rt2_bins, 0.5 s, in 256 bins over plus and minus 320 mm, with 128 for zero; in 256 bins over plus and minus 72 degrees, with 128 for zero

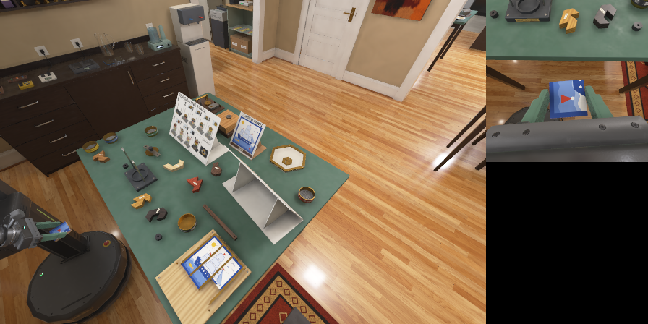R 240 324 965, -21 59 -78, 94 34 0, 57. Base. Camera 910 788 1728, -59 33 -73, 50 86 -1

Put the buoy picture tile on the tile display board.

0 128 128 128 128 128 128 142 188 149 132
